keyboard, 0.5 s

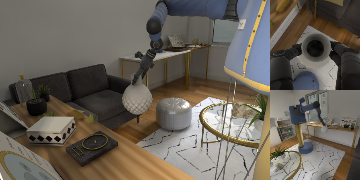R -9 336 1138, -49 85 17, 32 0 95, 61, tips 0 -41 176, 15 42 178, -15 44 178. Base. Camera 1306, -2 33 94, 100 5 0

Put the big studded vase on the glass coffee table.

> d67 f52 w113 e15 x15
